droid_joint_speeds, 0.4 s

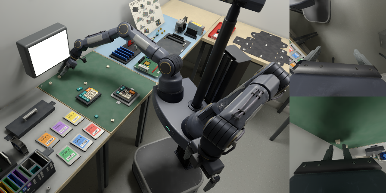R joints 60 62 32 50 -3 36 -67, 607 -607 38, 67 11 -73, -15 99 1, 30. L joints 16 -5 -3 92 -19 87 -19, 327 411 357, 0 0 -100, 0 100 0, 110. Torso joints 549. Base. Camera 707 623 1054, -37 -60 -71, -90 42 11

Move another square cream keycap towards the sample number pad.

[-0.10, 0.07, -0.04, -0.16, -0.02, 0.06, 0.05, 0.73, 0.00, 0.00, 0.00, 0.00, 0.00, 0.00, 0.00, 0.00, 0.000, 0.000, 0.000, 0.000]
